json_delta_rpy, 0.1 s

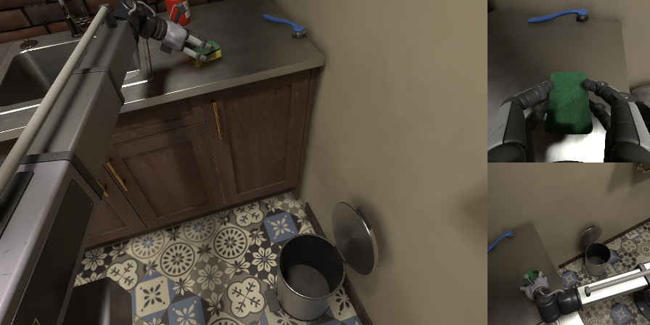R 420 902 959, 75 21 -63, 26 -97 0, 43, tips 18 -30 147, 18 29 146, -18 32 148, -18 -32 148. Camera 324 18 1410, 13 64 -76, 96 -29 -7

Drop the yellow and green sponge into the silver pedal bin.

{"arm": {"position": {"x": 1.9, "y": -12.6, "z": 12.6}, "rotation": {"roll": 0.4, "pitch": -3.5, "yaw": 0.3}}}
